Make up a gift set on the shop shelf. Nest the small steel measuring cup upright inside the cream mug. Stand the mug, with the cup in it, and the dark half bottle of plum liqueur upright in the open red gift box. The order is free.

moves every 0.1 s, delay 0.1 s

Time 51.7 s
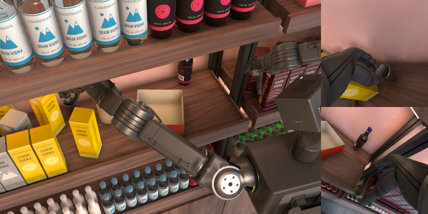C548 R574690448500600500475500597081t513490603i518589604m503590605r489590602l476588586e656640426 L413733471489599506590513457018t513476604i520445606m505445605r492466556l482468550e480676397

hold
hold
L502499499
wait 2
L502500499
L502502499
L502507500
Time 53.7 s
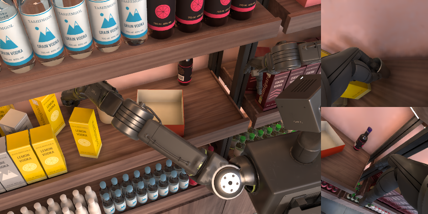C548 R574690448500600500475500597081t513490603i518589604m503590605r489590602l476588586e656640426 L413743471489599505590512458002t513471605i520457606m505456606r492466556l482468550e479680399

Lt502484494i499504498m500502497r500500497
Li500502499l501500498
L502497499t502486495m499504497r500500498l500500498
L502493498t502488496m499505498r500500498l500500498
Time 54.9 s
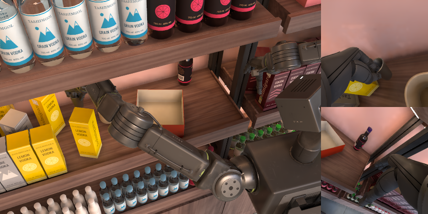C548 R574690448500600500475500597081t513490603i518589604m503590605r489590602l476588586e656640426 L424725465491600503577509437000t512469604i520458605m505454605r492466549l482465544e479668380

L539467488495526498500
L536476494495526498500m499506497r500499499
L533486500494526498500
L531494505494526498500
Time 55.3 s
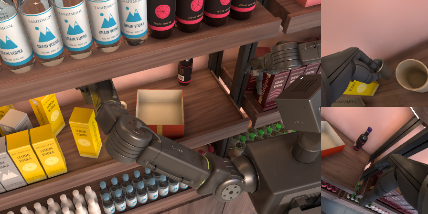C548 R574690448500600500475500597081t513490603i518589604m503590605r489590602l476588586e656640426 L436715461493600500557504418000t512469605i520458605m505454605r492465547l482465543e478668372

L528498507495525498500
L525500508496522498500
L520500506497517499500
L515500504498512499500
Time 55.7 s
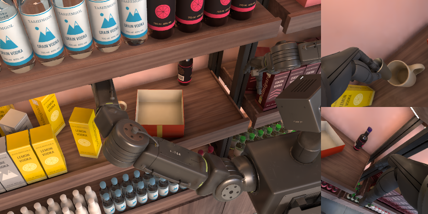C548 R574690449500600500475500597081t513490603i518589604m503590605r489590602l476588586e656640426 L444715464494600495534498406000t512469605i520458605m505454605r492465547l482465543e477671373

L509500502499508499500
L505499500
hold
hold
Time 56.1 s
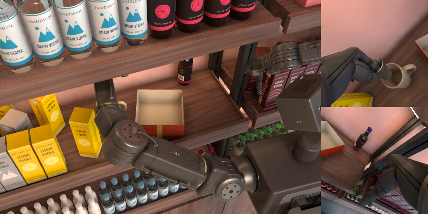C548 R574690448500600500475500597081t513490603i518589604m503590605r489590602l476588586e656640426 L446715465495600495526496403000t512469605i520458605m505454605r492465547l482465543e476672373

L502499499
hold
Lt503487495i499503498r499499500
Lt503489496i499502499m500505497
Lt503491497i500501499m500504498
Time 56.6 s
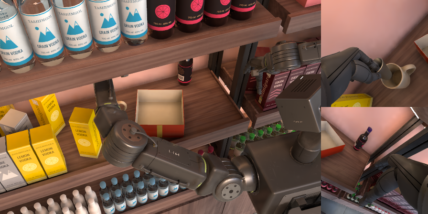C548 R574690448500600500475500597081t513490603i518589604m503590605r489590602l476588586e656640426 L446715465495600495526496403000t513469604i520458606m505454605r491464547l482465543e476672373

L501502498499500500500
L501507497498500500500t502490497
L501514497
L501523497498500500500
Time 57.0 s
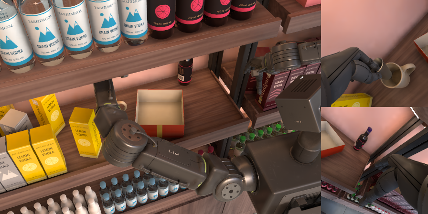C548 R574690448500600500475500597081t513490603i518589604m503590605r489590602l476588586e656640426 L446717464495600493526495403000t513469605i520458606m505454605r491464547l482465543e476672373

L501531497498500500500
L501537498
L501539498
L501537498
